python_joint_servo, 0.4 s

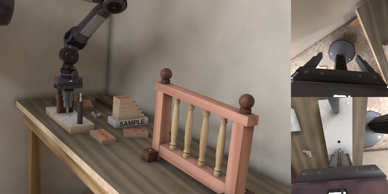R joints 76 59 -123 114 -50 -24 89, 315 -255 73, 0 0 -100, -77 64 0, 9. L joints -32 2 -12 136 -18 -106 42, 271 144 180, 0 0 -100, 24 -97 0, 110. Torso joints 859. Base. Camera -1167 -1043 540, 93 28 -24, 31 -95 7
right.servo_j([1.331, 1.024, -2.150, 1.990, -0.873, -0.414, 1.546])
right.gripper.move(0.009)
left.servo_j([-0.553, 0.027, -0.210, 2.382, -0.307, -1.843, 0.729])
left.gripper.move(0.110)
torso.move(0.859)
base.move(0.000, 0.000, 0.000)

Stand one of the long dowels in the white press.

right.servo_j([1.306, 1.010, -2.154, 1.962, -0.844, -0.418, 1.529])
right.gripper.move(0.000)
